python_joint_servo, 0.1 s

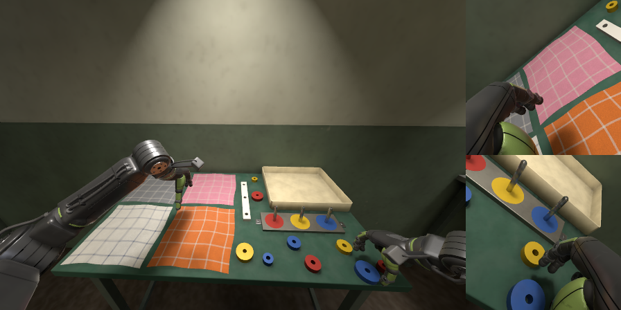R joints 50 97 -57 130 -116 53 -135, 386 -371 853, 0 1 -100, 100 1 0, 72, tips 15 3 124, 24 91 126, 6 90 125, -10 40 66, -21 39 60. L joints 73 41 -51 106 53 -98 49, 534 189 952, 0 0 -100, -100 0 0, 96, tips 15 12 123, 21 -106 124, 4 -106 125, -13 -107 122, -28 -104 102. Torso joints 311. Base. Camera 113 3 1311, 90 4 -44, 4 -100 0
right.servo_j([0.880, 1.685, -1.001, 2.270, -2.025, 0.923, -2.365])
right.gripper.move(0.072)
right.move_thumb(0.015, 0.003, 0.124)
right.move_index(0.024, 0.091, 0.126)
right.move_middle(0.006, 0.090, 0.125)
right.move_ring(-0.010, 0.040, 0.066)
right.move_little(-0.021, 0.039, 0.060)
left.servo_j([1.265, 0.712, -0.889, 1.858, 0.916, -1.702, 0.857])
left.gripper.move(0.096)
left.move_thumb(0.015, 0.012, 0.123)
left.move_index(0.021, -0.106, 0.124)
left.move_middle(0.004, -0.106, 0.125)
left.move_ring(-0.013, -0.107, 0.122)
left.move_little(-0.028, -0.104, 0.102)
torso.move(0.311)
base.move(0.000, 0.000, 0.000)

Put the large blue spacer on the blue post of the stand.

right.servo_j([0.851, 1.686, -1.035, 2.260, -2.075, 0.875, -2.345])
right.gripper.move(0.073)
right.move_index(0.024, 0.091, 0.125)
